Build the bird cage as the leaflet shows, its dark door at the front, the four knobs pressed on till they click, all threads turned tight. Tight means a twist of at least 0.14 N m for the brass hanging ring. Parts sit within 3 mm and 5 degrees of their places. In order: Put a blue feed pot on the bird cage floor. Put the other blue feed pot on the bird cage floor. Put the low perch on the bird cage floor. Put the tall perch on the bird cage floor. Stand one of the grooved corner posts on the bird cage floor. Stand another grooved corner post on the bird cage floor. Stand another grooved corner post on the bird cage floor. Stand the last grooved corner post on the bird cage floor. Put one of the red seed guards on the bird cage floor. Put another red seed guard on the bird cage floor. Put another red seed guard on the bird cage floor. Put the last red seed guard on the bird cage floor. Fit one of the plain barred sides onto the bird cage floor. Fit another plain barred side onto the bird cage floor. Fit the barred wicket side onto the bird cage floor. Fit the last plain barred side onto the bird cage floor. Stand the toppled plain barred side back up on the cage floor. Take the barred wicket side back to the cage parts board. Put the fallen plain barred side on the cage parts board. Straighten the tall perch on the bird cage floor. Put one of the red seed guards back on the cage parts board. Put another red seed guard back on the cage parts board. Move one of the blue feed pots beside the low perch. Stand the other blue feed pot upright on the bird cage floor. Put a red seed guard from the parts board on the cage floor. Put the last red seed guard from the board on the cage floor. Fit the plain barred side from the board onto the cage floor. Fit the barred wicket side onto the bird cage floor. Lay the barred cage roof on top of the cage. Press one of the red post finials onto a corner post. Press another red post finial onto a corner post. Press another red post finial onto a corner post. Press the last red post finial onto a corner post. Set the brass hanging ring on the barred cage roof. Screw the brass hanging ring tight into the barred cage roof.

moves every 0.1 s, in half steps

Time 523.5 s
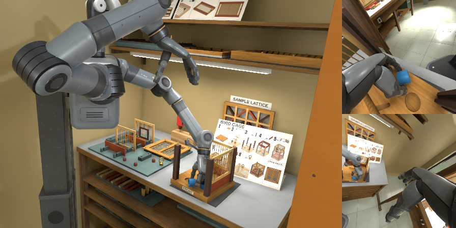C517 R503538469500600500598500521096t517487622i529606623m506607625r482607621e431524397 L537677552471595513473479594030t516485623i526422625m506456567r487458559e489570600

Lm500501507r500501505
Li500501500m500500506r500501505
Lr500501505
hold
Lm500500501
Lm500500501
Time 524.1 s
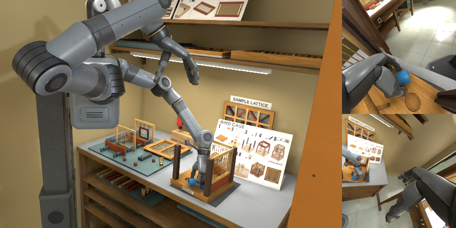C517 R503538469500600500598500521096t517487622i529606623m506607625r482607621e431524397 L537677552471595513473479594030t516485623i526422625m506456575r487459566e489570600

Lt500499500
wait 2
L501488498
L501478496
L501474496
L499472494
